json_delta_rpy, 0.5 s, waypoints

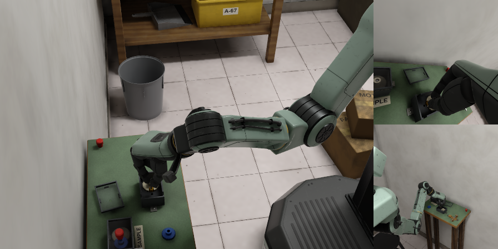R 722 125 67, 4 -3 -100, 66 -75 5, 0, tips 19 46 149, 22 66 150, 8 53 80, -13 49 71. Base. Camera 784 837 932, -15 -70 -69, -98 21 0

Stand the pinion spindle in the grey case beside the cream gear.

{"arm": {"position": {"x": 0.0, "y": 0.0, "z": -12.0}, "rotation": {"roll": 0.4, "pitch": -0.1, "yaw": 0.0}, "thumb": {"thumb_x": 1.0, "thumb_y": 4.9, "thumb_z": -2.2}, "index": {"index_x": 0.7, "index_y": -5.3, "index_z": -1.0}, "middle": {"middle_x": 0.0, "middle_y": -0.7, "middle_z": 0.7}, "ring": {"ring_x": 0.0, "ring_y": 0.0, "ring_z": -0.1}}, "base": {"forward": -0.1, "left": 0.0, "turn_left": 0.0}}
